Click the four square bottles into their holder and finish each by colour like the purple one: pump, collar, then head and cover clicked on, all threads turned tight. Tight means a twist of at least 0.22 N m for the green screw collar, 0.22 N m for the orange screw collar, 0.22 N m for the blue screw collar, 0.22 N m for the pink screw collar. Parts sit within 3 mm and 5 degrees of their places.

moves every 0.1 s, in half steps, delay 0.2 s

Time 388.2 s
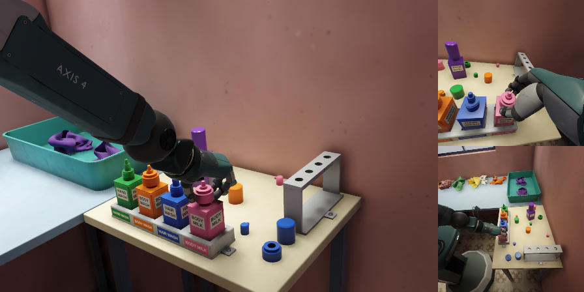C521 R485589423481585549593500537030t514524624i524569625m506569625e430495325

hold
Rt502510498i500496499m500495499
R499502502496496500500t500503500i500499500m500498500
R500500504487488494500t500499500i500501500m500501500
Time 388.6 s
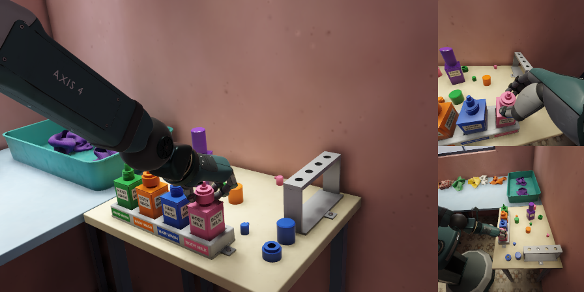C521 R486589423481584552594500535030t515524624i523569625m506569625e430495325

R498498511465462480500t500497500i500503500m500503500
R496496514445434467500t499497500i500503500m500503500
R494496513443416456500
R492496509453408448500t500498500
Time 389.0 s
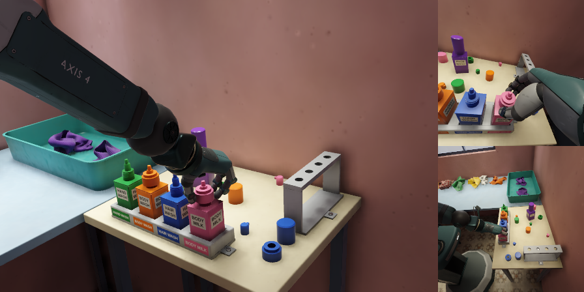C521 R485589424482593531585498553035t515521625i524572625m506571625e431495326

R488498507466406442500m500501500
R486500503476408437500t501500500
R487504499486412429500i500501500m500501500
R486504496495422427500
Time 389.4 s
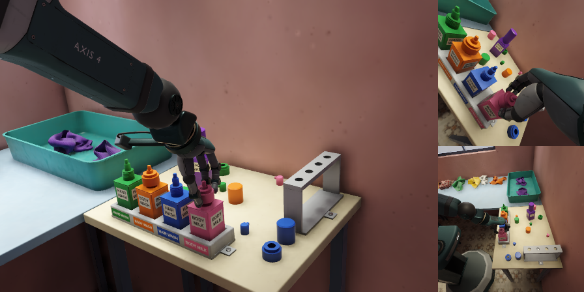C521 R485589424509600497539499592038t514520625i524573625m506572625e433495330

R491504496500452452500
R496502500
R499500502
R500500500500500500500
